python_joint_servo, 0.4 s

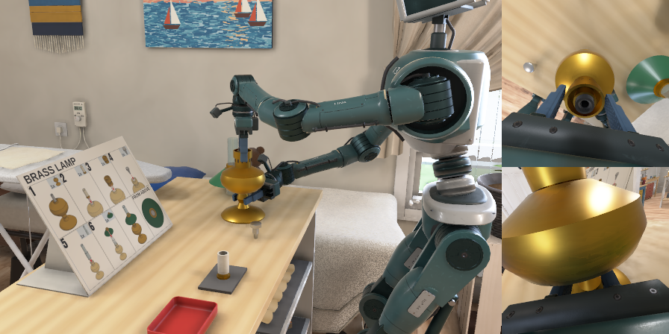R joints 31 21 -50 69 -54 28 -95, 556 9 58, 45 87 -17, 89 -46 0, 38. L joints 77 2 -67 59 -114 102 73, 553 2 198, 1 0 -100, 37 -93 0, 67. Torso joints 420. Base. Camera 117 1373 566, 28 -92 -27, -96 -29 0
right.servo_j([0.539, 0.364, -0.873, 1.211, -0.936, 0.496, -1.658])
right.gripper.move(0.038)
left.servo_j([1.343, 0.038, -1.169, 1.032, -1.982, 1.774, 1.278])
left.gripper.move(0.067)
torso.move(0.420)
base.move(0.000, 0.000, 0.000)

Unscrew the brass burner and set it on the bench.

right.gripper.move(0.028)
left.servo_j([1.385, 0.059, -1.253, 1.037, -1.892, 1.725, 0.388])
